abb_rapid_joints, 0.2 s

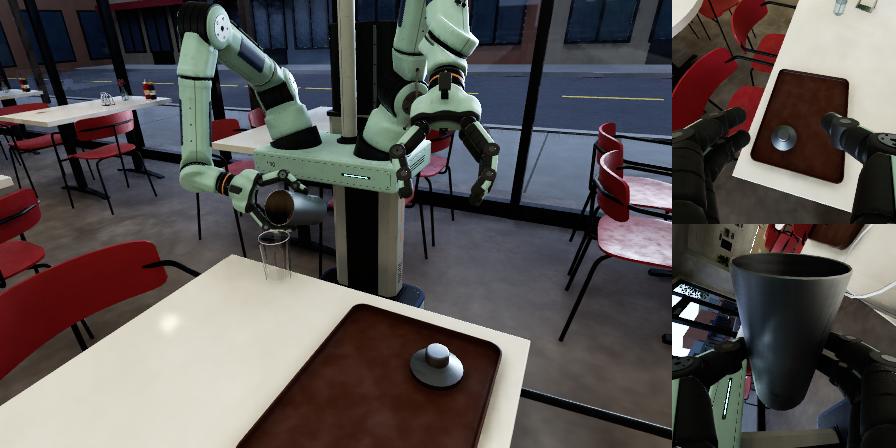R joints -25 63 -31 118 53 97 -45, 414 77 890, -26 92 -29, 41 -17 -90, 72, tips 0 -48 176, 15 48 178, -15 47 178. L joints -40 12 -71 124 -62 -6 142, 588 494 1069, 68 21 -71, 29 -96 0, 85, tips 0 55 177, 15 -52 178, -15 -53 178. Torso joints 518. Camera 1180 653 1299, -77 -46 -44, -50 87 -4
T_ROB_R: MoveAbsJ [-24.8,62.8,-30.6,118.3,52.6,96.9,-44.8], vmax, fine, tool0;
T_ROB_R: g_MoveTo 72.4;
T_ROB_R: Set_thumb [0.0,-47.8,175.8];
T_ROB_R: Set_index [15.2,47.6,178.2];
T_ROB_R: Set_middle [-15.2,46.6,178.0];
T_ROB_L: MoveAbsJ [-39.9,12.2,-70.6,124.3,-62.0,-5.9,141.5], vmax, fine, tool0;
T_ROB_L: g_MoveTo 84.7;
T_ROB_L: Set_thumb [0.0,54.5,176.6];
T_ROB_L: Set_index [15.2,-52.5,177.8];
T_ROB_L: Set_middle [-15.2,-52.8,178.1];
Set_torso [517.8];

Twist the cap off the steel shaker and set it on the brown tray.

T_ROB_R: MoveAbsJ [-24.6,62.8,-30.5,117.5,51.0,98.4,-41.8], vmax, fine, tool0;
T_ROB_R: g_MoveTo 57.5;
T_ROB_R: Set_thumb [0.0,-23.2,171.0];
T_ROB_R: Set_index [15.2,27.1,174.9];
T_ROB_R: Set_middle [-15.2,26.4,174.8];
T_ROB_L: g_MoveTo 84.8;
T_ROB_L: Set_thumb [0.0,55.0,176.6];
T_ROB_L: Set_index [15.2,-52.8,177.9];
T_ROB_L: Set_middle [-15.2,-52.7,178.2];
